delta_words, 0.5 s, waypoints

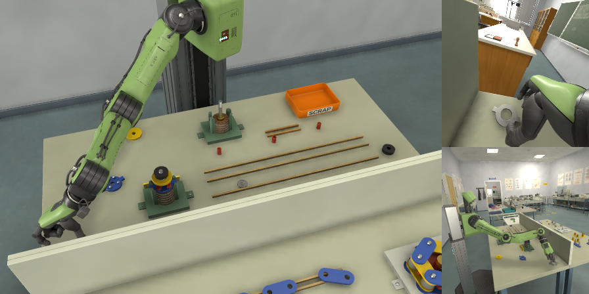R -413 908 533, 0 96 -27, -100 0 -1, 37, tips 15 11 113, 15 82 114, 6 44 75, -10 40 66. Base. Camera 1749, -1 72 69, 100 1 0

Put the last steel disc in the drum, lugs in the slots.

R left 2 down 38 near 18 ccw 7 open 1t500500500i500500500m500499500r500500499 B500500500
